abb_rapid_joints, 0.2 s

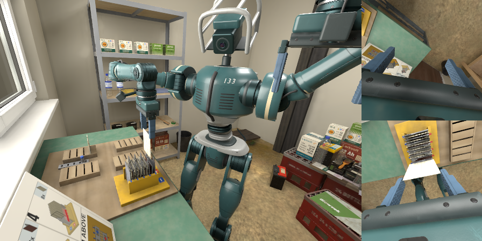R joints 101 41 -88 117 -78 94 100, 380 -130 1092, -1 0 -100, -39 -92 0, 77. L joints -12 134 37 96 136 -101 30, 372 309 1306, 0 0 -100, 0 100 0, 110. Torso joints 453. Base. Camera 755 288 1350, -76 -54 -36, -59 80 5
T_ROB_R: MoveAbsJ [101.1,40.9,-88.5,117.0,-78.2,94.0,99.6], vmax, fine, tool0;
T_ROB_R: g_MoveTo 76.7;
T_ROB_L: MoveAbsJ [-11.7,134.4,36.7,95.9,136.0,-100.6,29.9], vmax, fine, tool0;
T_ROB_L: g_MoveTo 110.0;
Set_torso [452.6];
Set_base [0.0,0.0,0.0];

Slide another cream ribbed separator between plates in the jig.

T_ROB_R: MoveAbsJ [98.9,41.3,-89.9,117.8,-80.9,92.2,99.6], vmax, fine, tool0;
T_ROB_R: g_MoveTo 67.0;
Set_base [-0.2,-0.1,0.0];
